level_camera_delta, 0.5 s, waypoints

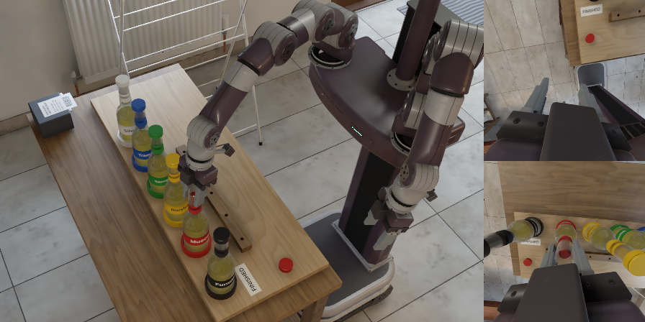R -82 1210 878, -13 98 -13, -71 0 70, 32. L 361 1143 733, -20 98 -3, -17 -1 98, 60. Base. Camera 1478, 3 77 64, 100 -4 0

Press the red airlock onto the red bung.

R500500500501500499528 L499500499500499499500 B500500500
